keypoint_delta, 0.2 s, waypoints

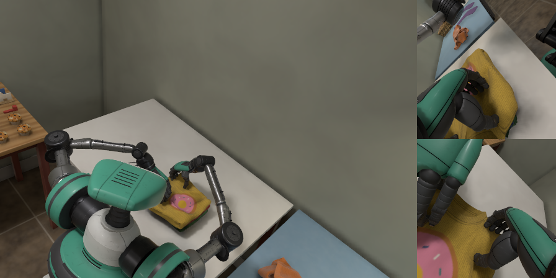R 63 1114 1068, 0 100 0, -78 0 62, 57, tips 15 11 124, 21 83 125, 4 83 125, -12 84 122, -28 86 110. L -31 1108 964, 7 99 8, -79 1 61, 57, tips 15 -11 124, 21 -83 125, 4 -83 125, -12 -83 121, -28 -86 109. Base. Camera 1197, 11 61 78, 98 -18 0

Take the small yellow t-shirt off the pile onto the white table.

R501504499500501500500501500t500500500i500500500r500500500l500499500 L500504500t500500500r500500500l500500501
